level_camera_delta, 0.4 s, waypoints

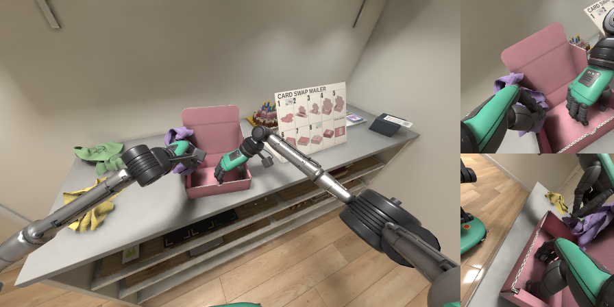R 8 472 383, -1 100 1, -98 0 -20, 49, tips 15 15 124, 21 79 126, 4 79 125, -12 80 122, -28 82 109. L -119 365 364, 20 94 28, 11 27 -96, 0, tips 15 -46 123, 24 -46 124, 6 -48 124, -10 -43 56, -22 -42 51. Base. Head -6 33. Camera 490, 1 66 75, 100 -1 0

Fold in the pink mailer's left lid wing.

R500512500500501499503t496500500i500506501m499500500r500501500l500500500 L526528514497498505500t506465477i493518490m498518488r500500500l500500500 B500500500 E501500
